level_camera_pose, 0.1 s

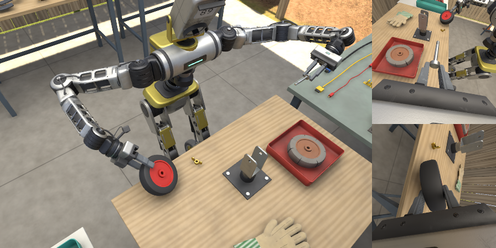R -116 827 473, 80 58 -17, 56 -82 -12, 44. L 533 679 830, -65 57 -51, -61 0 79, 23. Base. Camera 918, 2 77 63, 100 -3 0
R471707368580558483556418488044 L633670457435557449439500579023 B500500500

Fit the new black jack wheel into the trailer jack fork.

R473702368580557483556418488033 L633670458435557449439500579000
